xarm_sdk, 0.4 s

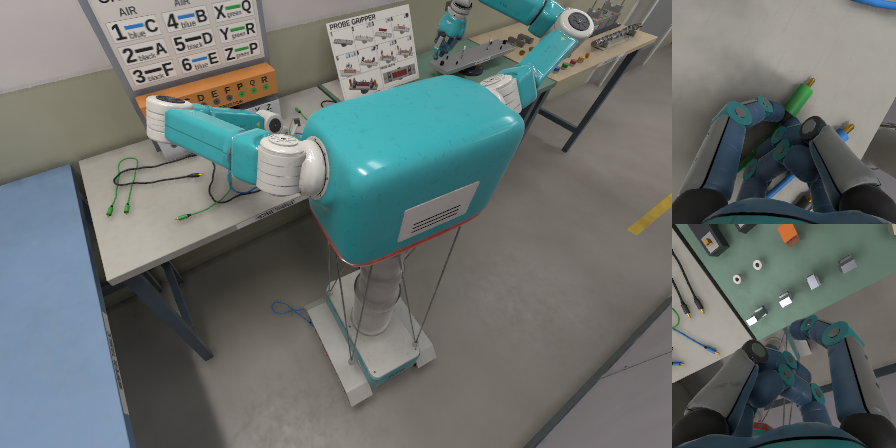R 400 -405 1118, 19 7 -98, -92 -33 -20, 0, tips 0 17 96, 15 0 123, 0 -16 68, -15 0 123. L 394 95 851, -3 -50 -86, -6 -86 50, 0, tips 0 -17 96, 9 0 121, 0 16 69, -7 0 121. Base. Camera -424 404 1597, 55 -29 -78, -45 -89 1
right.set_servo_cartesian([400.3, -404.6, 1117.7, -168.3, 0.1, -70.3])
right.set_gripper_position(0)
right.move_thumb(0.0, 17.5, 95.9)
right.move_index(15.4, 0.0, 123.0)
right.move_middle(0.0, -15.8, 68.4)
right.move_ring(-15.4, 0.0, 123.0)
left.set_servo_cartesian([393.7, 94.6, 850.8, 149.8, -0.1, -3.7])
left.set_gripper_position(0)
left.move_thumb(0.0, -17.4, 95.9)
left.move_index(9.0, 0.0, 121.3)
left.move_middle(0.0, 15.9, 68.9)
left.move_ring(-7.0, 0.0, 121.0)
base.move(0.0, 0.0, 0.0)

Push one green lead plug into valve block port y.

right.set_servo_cartesian([400.4, -404.4, 1117.7, -168.3, 0.1, -70.3])
right.move_thumb(0.0, 23.4, 84.5)
right.move_index(15.3, 0.0, 123.0)
right.move_middle(0.0, -16.0, 75.4)
right.move_ring(-15.3, 0.0, 123.0)
left.set_servo_cartesian([409.0, 103.5, 870.1, 149.0, -0.2, 8.0])
left.move_thumb(0.0, -23.8, 84.8)
left.move_index(-2.1, 0.0, 115.2)
left.move_middle(0.0, 16.6, 75.9)
left.move_ring(5.3, 0.0, 113.3)
